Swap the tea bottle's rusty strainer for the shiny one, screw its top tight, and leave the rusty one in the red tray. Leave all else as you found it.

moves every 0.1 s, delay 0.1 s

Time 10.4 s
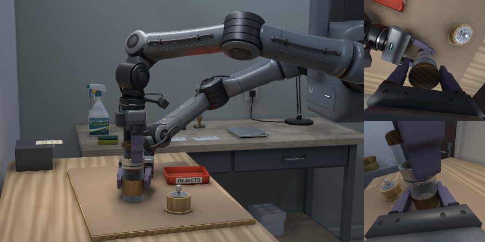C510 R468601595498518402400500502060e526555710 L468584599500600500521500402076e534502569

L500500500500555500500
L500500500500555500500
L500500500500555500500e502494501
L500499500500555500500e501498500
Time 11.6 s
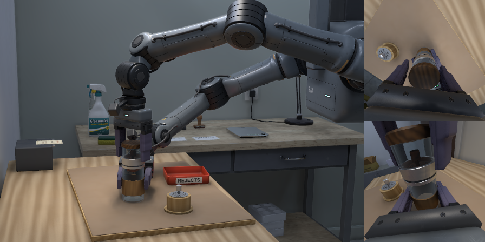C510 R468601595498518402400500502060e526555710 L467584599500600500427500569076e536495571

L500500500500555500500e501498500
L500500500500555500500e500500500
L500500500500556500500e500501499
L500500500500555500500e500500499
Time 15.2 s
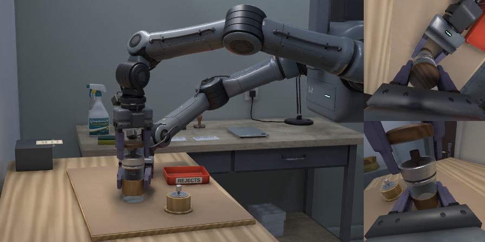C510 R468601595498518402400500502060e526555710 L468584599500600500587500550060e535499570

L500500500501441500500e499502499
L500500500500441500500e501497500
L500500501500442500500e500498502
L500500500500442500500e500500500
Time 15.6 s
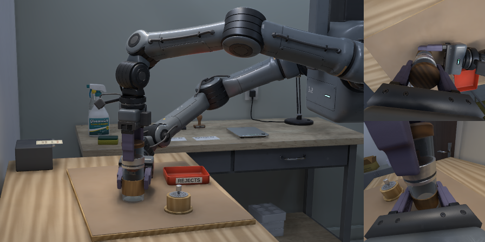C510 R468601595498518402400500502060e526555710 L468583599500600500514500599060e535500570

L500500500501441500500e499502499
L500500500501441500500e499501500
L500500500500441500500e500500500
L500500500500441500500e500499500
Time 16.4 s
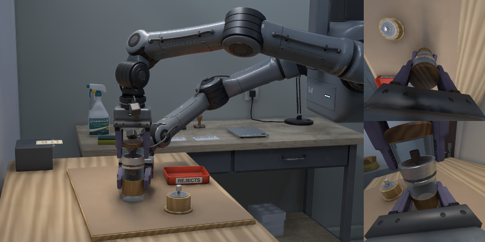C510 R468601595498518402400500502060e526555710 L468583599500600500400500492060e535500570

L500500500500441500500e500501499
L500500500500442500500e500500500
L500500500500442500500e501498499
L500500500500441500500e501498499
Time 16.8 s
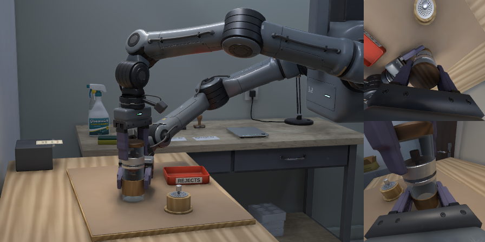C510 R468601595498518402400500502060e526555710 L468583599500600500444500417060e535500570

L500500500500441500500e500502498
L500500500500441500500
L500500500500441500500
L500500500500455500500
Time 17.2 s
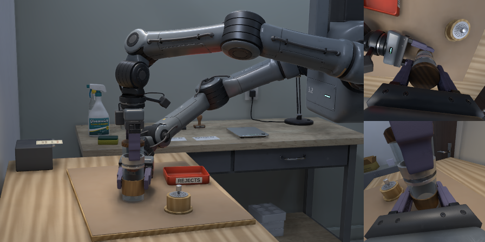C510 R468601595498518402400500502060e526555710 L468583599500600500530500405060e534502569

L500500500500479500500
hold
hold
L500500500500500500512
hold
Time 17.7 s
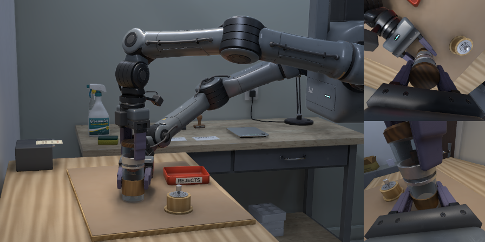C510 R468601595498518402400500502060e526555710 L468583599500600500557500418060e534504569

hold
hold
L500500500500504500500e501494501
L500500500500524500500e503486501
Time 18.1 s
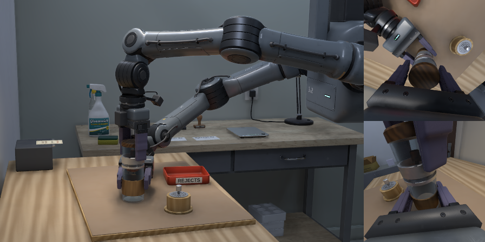C510 R468601595498518402400500502060e526555710 L468583599500600500556500417072e534504569

L500500500500546500500
L500500500500556500500
L500500500500558500500
L500500500500558500500
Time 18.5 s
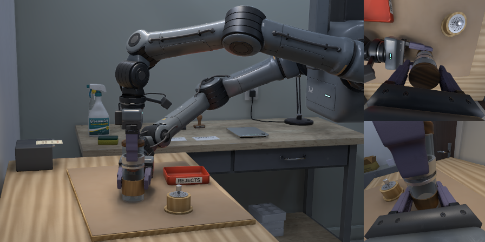C510 R468601595498518402400500502060e526555710 L467583599500600500491500400072e535499570

L500501500500557500500
L500500500500557501500
L500500500500557500500e502495500
L500499500500557500500e500500500
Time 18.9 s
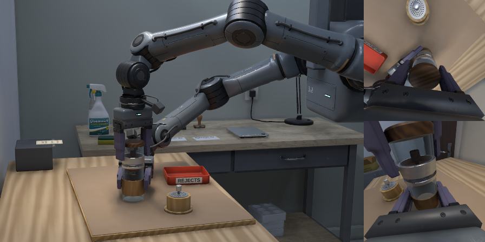C510 R468601595498518402400500502060e526555710 L468583599500600500417500444072e536494571

L500500501500558500500e500502499
L500500500500558500500e500501500
L500500500500558500500e500500500
L499500500500558500500e501498500
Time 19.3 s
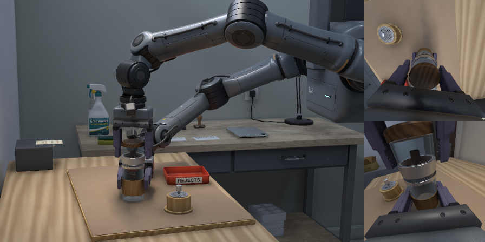C510 R468601595498518402400500502060e526555710 L468583599500600500404500528072e536495571

L500500500500557500500e500500500
L500500500500557500500e500500500
L500500500500558500500e500500500
L500500500500558500500e500500500
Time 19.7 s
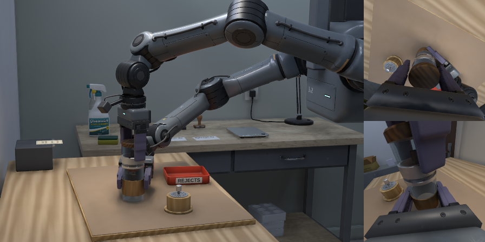C510 R468601595498518402400500502060e526555710 L467583599500600500460500592072e536494571

L500500500500557500500e500500500
L500500500500557500500e500500500
L500500500500558500500e500500500
L500500500500558500500e500500500
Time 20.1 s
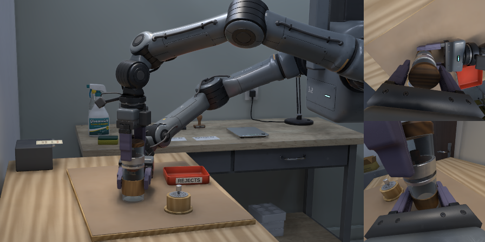C510 R468601595498518402400500502060e526555710 L468583599500600500545500589072e536494571

L500500500500558500500e500500500
L500500500500557500500e500501499
L500500500500557500500e500500499
L500500500500558500500
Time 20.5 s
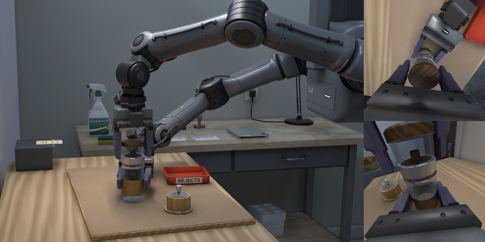C510 R468601595498518402400500502060e526555710 L468583599500600500598500522072e536494571

L500500500500558500500
L500500500500557500500
L500500500500553500500e504491503
L500500500500533500500
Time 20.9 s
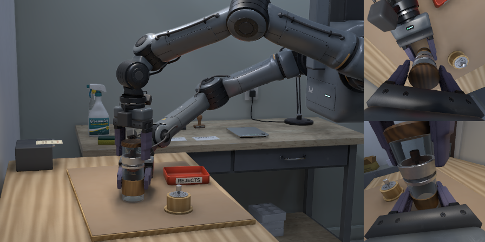C510 R468601595498518402400500502060e526555710 L467583599500600500579500439072e538490573

hold
L500500500500502500500
hold
hold
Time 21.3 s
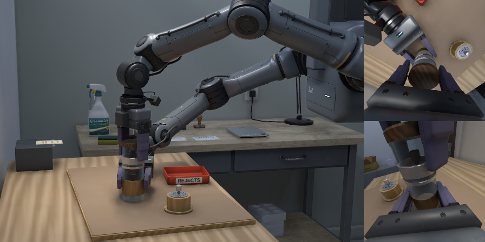C510 R468601595498518402400500502060e526555710 L468583599500600500566500425072e538489573

L500499500500499500460
L500499500500499500460
L500500500500500500460
hold
L500500500500500500460
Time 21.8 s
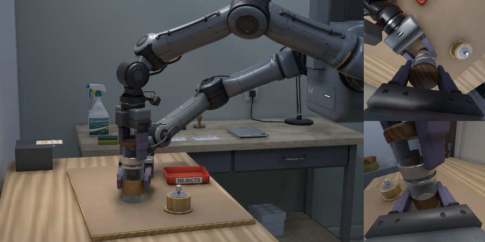C510 R468601595498518402400500502060e526555710 L468583599500600500566500425061e538489573

L500500500500500500490
L500500500500496500490
L500500500500475500490
L500500500500454500500
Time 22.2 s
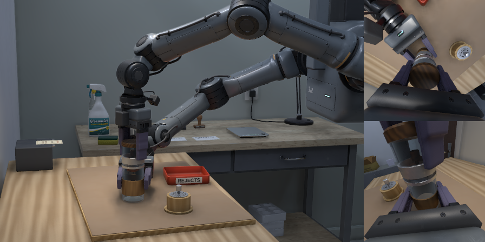C510 R468601595498518402400500502060e526555710 L468583599500600500571500430060e538489573

L500500500500444500500
L500500500501442500500
L500500500501443500500
L500500500500443500500
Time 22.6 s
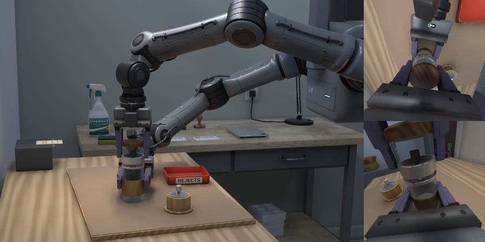C510 R468601595498518402400500502060e526555710 L468583599500600500600500507060e536494571

L500500500500443500500
L500500500501442500500e497509497
L500500500501442500500e499503498
L500500500500443500500e500499501
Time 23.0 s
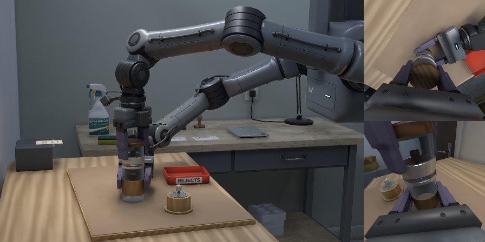C510 R468601595498518402400500502060e526555710 L467583599500600500558500581060e535499570

L500500500500443500500e500499501
L500500500500442500500e500501499
L500500500500442500500e500500500
L500500500500442500500e501498499
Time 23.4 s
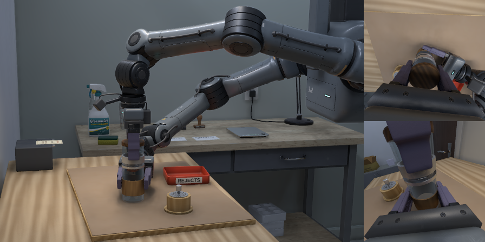C510 R468601595498518402400500502060e526555710 L467583599500600500475500597060e535499570

L500500500500442500500e500501499
L500500500500442500500e500501499
L500500500500443500500e500499500
L500500501500443500500e500500501
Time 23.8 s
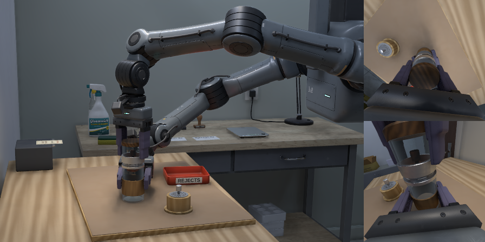C510 R468601595498518402400500502060e526555710 L467583599500600500409500542060e535499570

L500500500500442500500e500500500
L500500500500442500500e500501499
L500500500500443500500e500500500
L500500500500442500500e500499501
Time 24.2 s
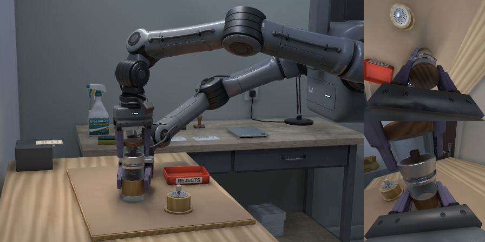C510 R468601595498518402400500502060e526555710 L468583599500600500410500457060e535499570

L500500500500442500500e500499501
L500500500500442500500e500501499
L500500500500443500500e500501499
L500500500500443500500e500501499
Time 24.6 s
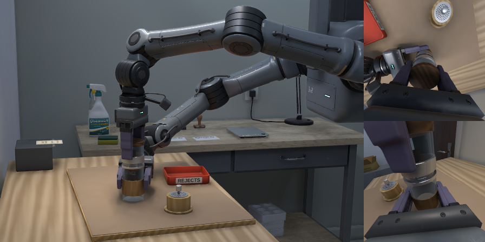C510 R468601595498518402400500502060e526555710 L467582599500600500476500403060e535499570

L500499500500442500500
L500498500500446500500e499506498
L500497500500467500500
L500496500500489500500
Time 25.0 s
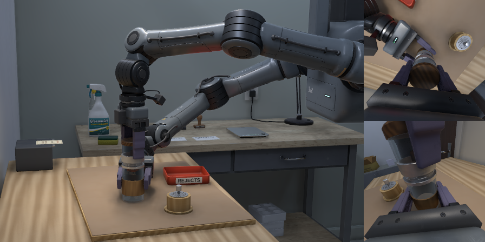C510 R468601595498518402400500502060e526555710 L467582599500600500553500415060e534501569

L500497500
hold
hold
R500500500499500500516 L500495501500501500500
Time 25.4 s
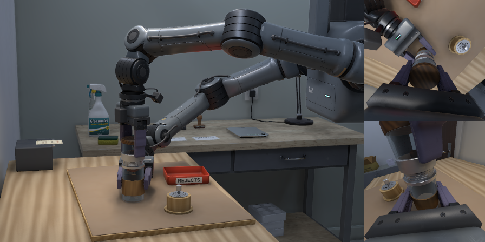C510 R468601595498518402400500502060e526555710 L467581599500600500557500418060e535501570

L500490500500502500500
L499486498500504501500e503488500
L499484495500505501500e505483497
L497482487499507503500
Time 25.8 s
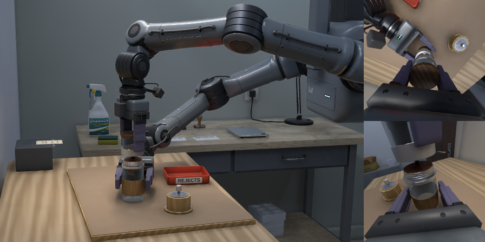C510 R468601595498518402400500502076e526555710 L467576599499600500553500415060e535498570

R500498500500500500500 L494483478499508506500
R500495504502501500500 L491487467498508508500
R500490508504502500500 L489491458497508510500
R499485513507504499500 L487494451497509513500
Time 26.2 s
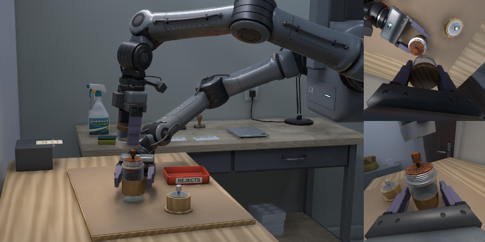C510 R468599596497519402400500503076e526554711 L464570587489599498542503409060e538491561

R500480514510506499500 L486496447496509514500
R500477512513508498500 L486497446496508514500
R500476510517510497500 L486497447495508514500
R501476506520511496500 L488497452495507512500
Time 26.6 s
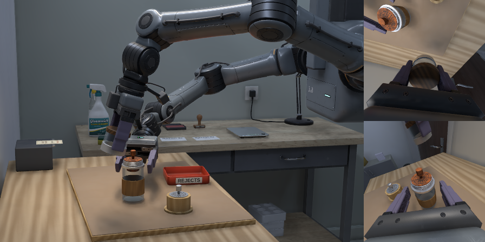C510 R467590602487536408401501514076e525544721 L458568564468595495529504405060e546490540

R502478502521512496500 L490498461496506510500
R503479500521513495500 L492498471497504508500
R503479500521513493500 L495498479497503505500
R502481500518511493500 L497498489498502503500
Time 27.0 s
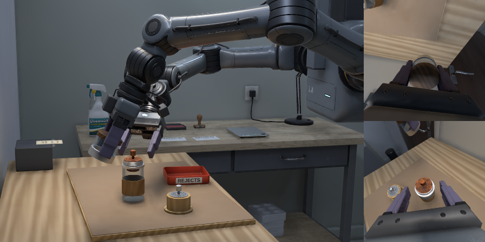C510 R469580603475564427406500533076e521526721 L455567548455589492521502402060e553491527

R502484500515510494500
R503488499512507494500
R502491499508505496500
R501496500504503498500 L500500500
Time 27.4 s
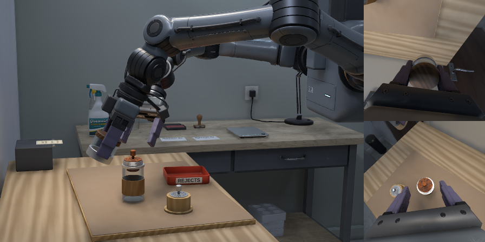C510 R470574603473579446411500545076e519513709 L454567546453588492520501402060e554492525

hold
hold
L500500500
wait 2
R499503498500500500464
R498506496
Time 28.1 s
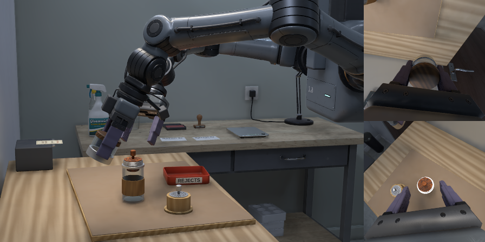C510 R470573603472581448411500547076e519511707 L454567546454588492520501402060e554492525

R497509494
R496511493
R496512493
R496511493
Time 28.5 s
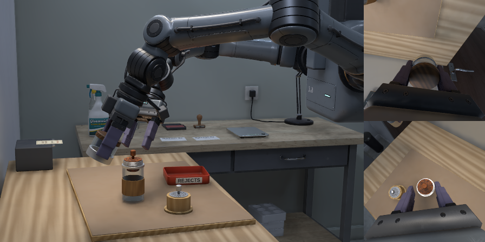C510 R469577600473581448411500546045e518513704 L454567546454588492520501402060e554492525

R497509494
R498507496
R499503498
hold
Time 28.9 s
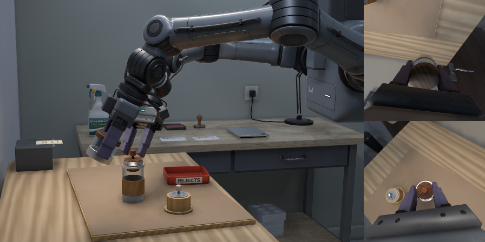C510 R467581598473581448411500547040e518515701 L454567546454588492520501402060e554492525

hold
R500500500
R500500500500500500460
hold
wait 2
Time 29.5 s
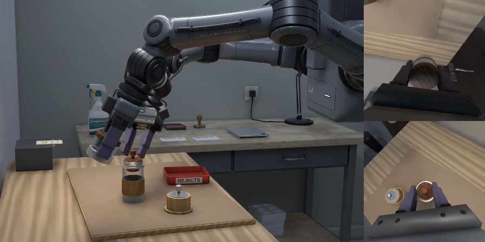C510 R467581598473581448411500547035e518515701 L454567546454588492520501402060e554492525

hold
hold
hold
R500497500
R500492500
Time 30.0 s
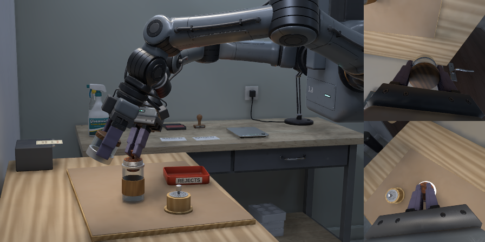C510 R467581598473581448411500547013e518515701 L454567546454588492520501402060e554492525

R500487500
R500484500
R502481503
R505481507500501500500
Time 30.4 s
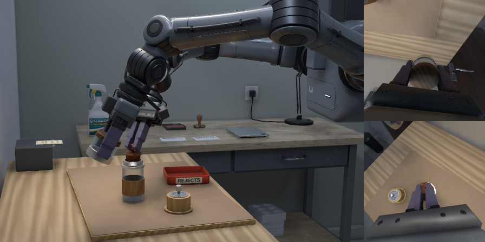C510 R467576598472581448412500547013e518513701 L454567546454588492520501402060e554492525

R510486514500504500500
R515493521500505500500
R521501528500506500500
R525508533500508500500
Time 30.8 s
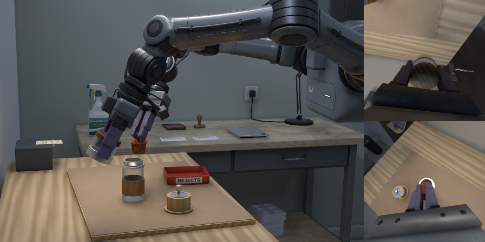C510 R471570604470581449414500551013e519510708 L454567546454588492520501402060e554492525

R527515536500509499500e508505535
R528519537500509499500e510505535
R528521537500508500500
R528523537500508500500
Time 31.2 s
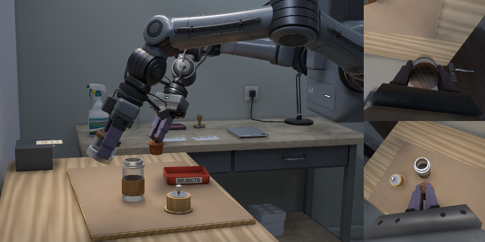C510 R483576619464581453421500562013e523512724 L454567546454588492520501402060e554492525

R527524537501508499500
R526522535501508499500
R523520531500508500500
R519517526500507500500
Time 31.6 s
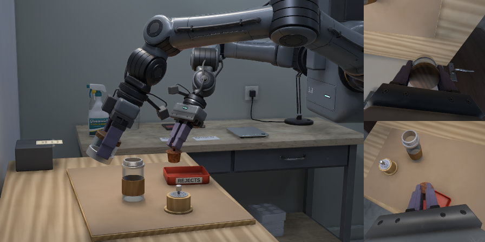C510 R495586636458581459429500571013e528517738 L454567546454588492520501402060e554492525

R514513519500505500500
R510509513500503500500
R505505507
hold
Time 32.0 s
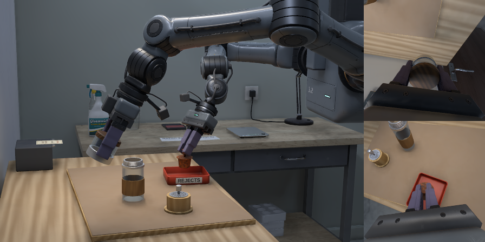C510 R502592645455581462435500576013e532521745 L454567546454588492520501402060e554492525

R500500500
hold
hold
R500502500
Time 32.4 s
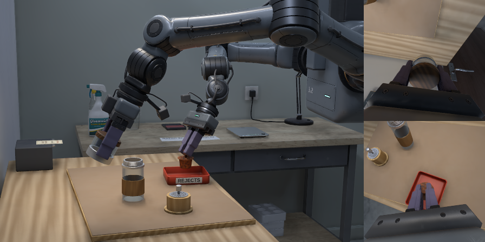C510 R502592645455581462436500577013e533521745 L454567546454588492520501402060e554492525

R500505500
R500509500
R500512500
R500513500
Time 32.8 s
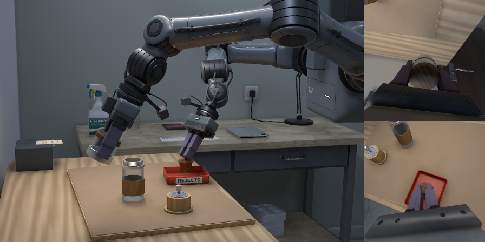C510 R502595645455581462436500576013e533522745 L454567546454588492520501402060e554492525

R500513500e500503499
R500510500e500502499
R500506500
R500504500
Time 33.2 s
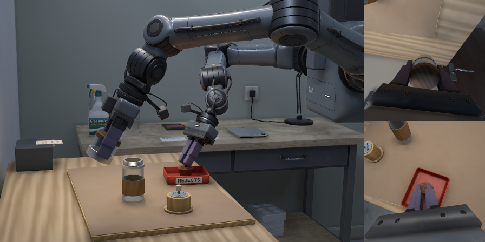C510 R502600645455581462436500577013e533524745 L454567546454588492520501402060e554492525

hold
R500500500
hold
R500500500500500500527
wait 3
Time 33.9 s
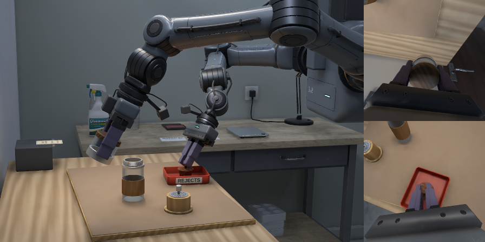C510 R502601645455581462436500576013e533525745 L454567546454588492520501402060e554492525

hold
hold
R500499500
R501495501
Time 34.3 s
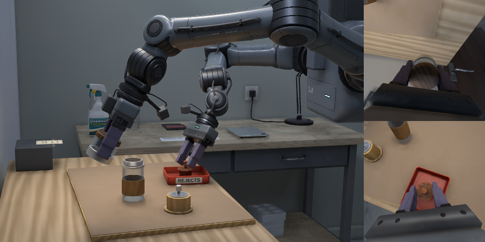C510 R502601645455581462436500576040e533525745 L454567546454588492520501402060e554492525

R502489501
R502482499
R502475494500499500500
R500469486500497500500
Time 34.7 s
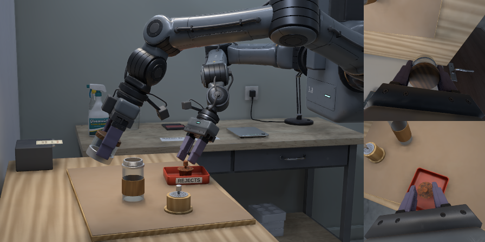C510 R503596646455581462436500576040e533523745 L454567546454588492520501402060e554492525

R499467478500495501500
R497470467500494501500
R496475458500493500500e483482466
R495482451499492500500e483488462
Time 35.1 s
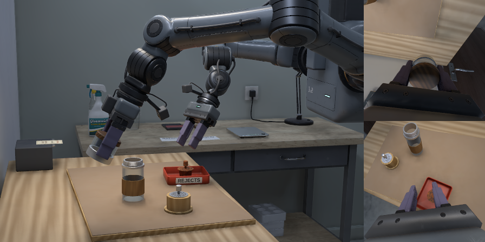C510 R503583636457580459430500572040e528515738 L454567546454588492520501402060e554492525

R496489447499491501500e484494459
R498498446499491501500e485501456
R498504446499491501500e488504458
R498512449499491501500
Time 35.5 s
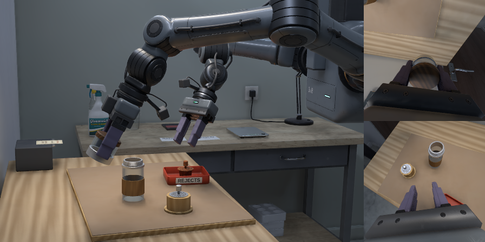C510 R501578613462580453422500562040e521512719 L454567546454588492520501402060e554492525

R498519453499492501500
R499523460498493501500
R499524469499495501500
R499520478499496500500
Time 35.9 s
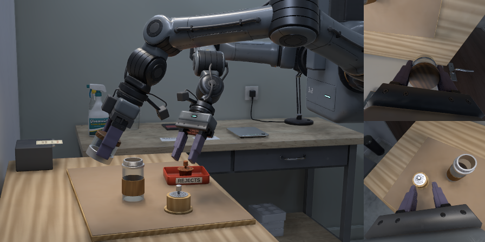C510 R501585592468579447415500552040e518517702 L454567546454588492520501402060e554492525

R499514485499497500500
R499508494
hold
R500501500
